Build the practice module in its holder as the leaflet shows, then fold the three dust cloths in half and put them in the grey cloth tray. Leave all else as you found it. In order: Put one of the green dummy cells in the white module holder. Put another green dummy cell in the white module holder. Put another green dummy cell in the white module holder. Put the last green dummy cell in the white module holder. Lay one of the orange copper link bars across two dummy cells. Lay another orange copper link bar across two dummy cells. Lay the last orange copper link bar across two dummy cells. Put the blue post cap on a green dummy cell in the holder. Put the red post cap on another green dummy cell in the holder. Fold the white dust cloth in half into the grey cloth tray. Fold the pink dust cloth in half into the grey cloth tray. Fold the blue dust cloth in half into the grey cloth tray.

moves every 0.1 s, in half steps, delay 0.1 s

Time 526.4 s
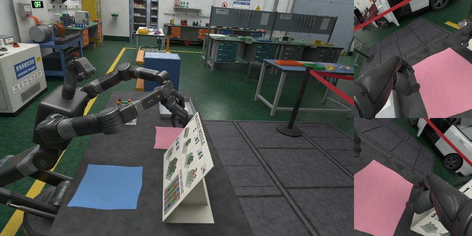C526 R513641519498600507600501504021t515522624i515572626m506543574r490540566l479539560e437606458 L510641568500597476400499496021t515478624i515428625m507457574r490460565l478461559e419600625

R498498504 B500492499
hold
hold
hold
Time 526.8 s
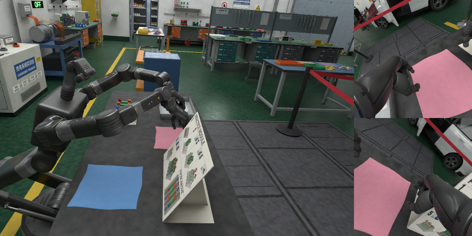C526 R513641516498600507600502504021t515522624i515572626m506543574r490540566l479539560e437606453 L510641565500597475400499496021t515478624i515428625m507457574r490460565l478461559e419600620

hold
hold
hold
hold
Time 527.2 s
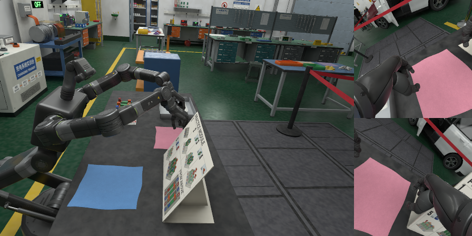C526 R513641516498600507600502504021t515522624i515572626m506543574r490540566l479539560e437606452 L510641565500597475400499496021t515478624i515428625m507457574r490460565l478461559e419600620

R497508500 L498508501
R497518502 L497518502
R497534502 L498534504
R496544505 L498544504
R496550505 L498552507
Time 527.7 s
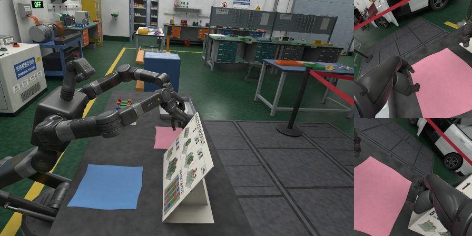C526 R513644517498600507600502504021t515522624i515572626m506543574r490540566l479539560e438607452 L510644566500597476400499496021t515478624i515428625m507457574r490460565l478461559e420601621

R496552505 L496550505
R496550505 L496550505e506518505
R495552504 L498550504
R497550502e506520501 L500552503
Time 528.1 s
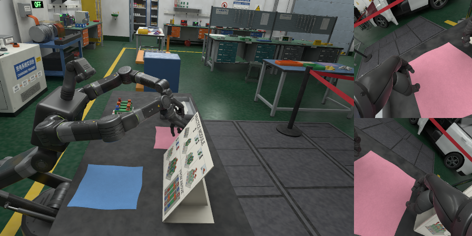C526 R512654518498600507600502504021t515522624i515572626m506543574r490540566l479539560e439612451 L510654567500597475400499496021t515478624i515428625m507457574r490460565l478461559e420605623

R497550500 L498550501
R498546501 L497548500
R499542498 L497540500
R499532498 L497530500
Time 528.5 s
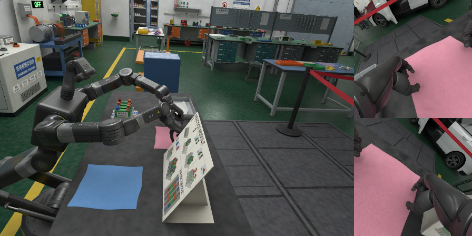C526 R512664518498600507600502504021t515522624i515572626m506543574r490540566l479539560e440616450 L510664567500597476400499496021t515478624i515428625m507457574r490460565l478461559e421608624

R499520498499500498500 L497520500
hold
R497502500
R497498500
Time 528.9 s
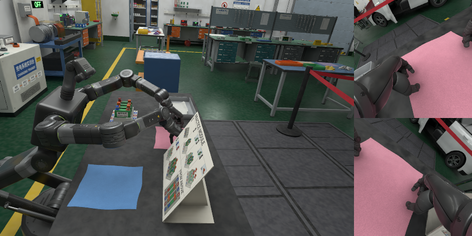C526 R512669518498600507600501504021t515522624i515572626m506543574r490540566l479539560e440618450 L510669567500597475400499496021t515478624i515428625m507457574r490460565l478461559e422611624

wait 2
R497498500 L499500498
R497502500 L499502498
R497504500 L498506497
R500506500 L498506497
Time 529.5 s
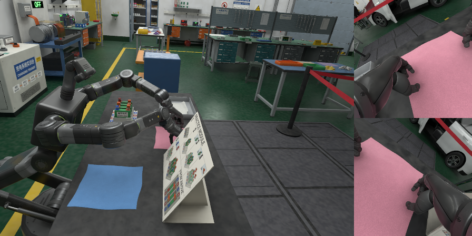C526 R512670518499600507600501504021t515522624i515572626m506543574r490540566l479539560e440619450 L510670567500597475400499496021t515478624i515428625m507457574r490460565l478461559e422611624

R498506501 L498506497
R497508500 L498506497
R497508500 L498508497
hold
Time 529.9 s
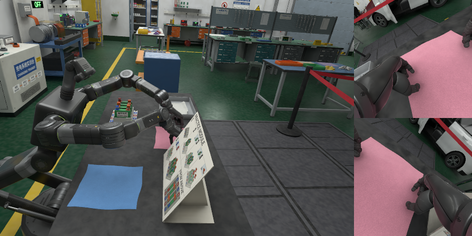C526 R512670518499600507600500504021t515522624i515572625m506543574r490540566l479539560e440619450 L510670567500597475400499496021t514478624i515428625m507457574r490460565l478461559e422611624

R497510500i500501500
hold
R497508500t500503500i500498500 Lt501497500i501503500
Rt501510498i501490498m500500498r500500498l500501498 Lt501490498i501510498m500500498r500500499l500499499
Rt501518496i502483496m500500497r500500497l501500497 Lt502482496i502517496m500500497r500500497l501500497
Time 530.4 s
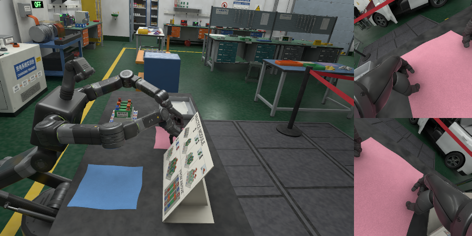C526 R512670518500600507600500504020t515522624i515571625m506543574r490540566l479539560e440619450 L511670567500597475400499496021t514478624i515428625m507457574r490460565l478461559e422612624

Rt501519495i502481495m500500497r500500497l501500497 Lt502479495i502519495m500500497l501499497
Rt501513497i502484496m500500497r500500497l501500497 Lt503480495i502512496m500500497r500500497
Rt500508498i501490497m500500497r500500497 L500502500t501485496i501507498m500500497r500500497l501499498
R497498500500500500500t500504500i501494499m500500497r500500497l500500498 L497496500500500500500m500500497l500500498
